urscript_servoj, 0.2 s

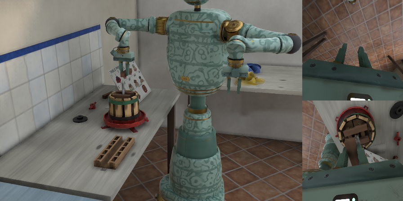R joints 97 57 -99 119 -122 102 13, 391 -249 317, 0 0 -100, 30 -95 0, 25. L joints 60 83 -56 122 125 -114 104, 341 393 326, -1 0 -100, -48 88 0, 32. Torso joints 451. Base. Camera 1675 1006 821, -72 -60 -35, -63 77 -2
servoj([1.7006, 1.0001, -1.7212, 2.0853, -2.1272, 1.7821, 0.2194]) # right
rq_move(198) # right
servoj([1.0469, 1.4516, -0.9837, 2.1345, 2.1866, -1.9842, 1.8116]) # left
rq_move(181) # left
set_torso([0.451])
set_base([0.000, 0.000, 0.0000])

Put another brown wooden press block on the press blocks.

servoj([1.7012, 0.9988, -1.7208, 2.0860, -2.1272, 1.7830, 0.2209]) # right
rq_move(220) # right
servoj([1.0460, 1.4521, -0.9840, 2.1330, 2.1862, -1.9835, 1.8094]) # left
set_base([-0.003, -0.011, 0.0507])
